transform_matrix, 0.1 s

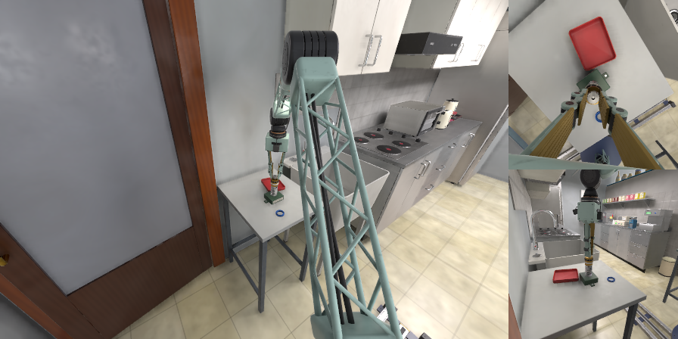R 804 -462 182, 0 0 -100, -69 -72 0, 27. Camera 56 161 780, 73 -47 -51, -54 -84 0
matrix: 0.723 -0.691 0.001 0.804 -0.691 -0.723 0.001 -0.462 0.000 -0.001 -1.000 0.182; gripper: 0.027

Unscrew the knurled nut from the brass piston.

matrix: 0.721 -0.693 0.001 0.803 -0.693 -0.721 0.001 -0.462 0.000 -0.002 -1.000 0.181; gripper: 0.042
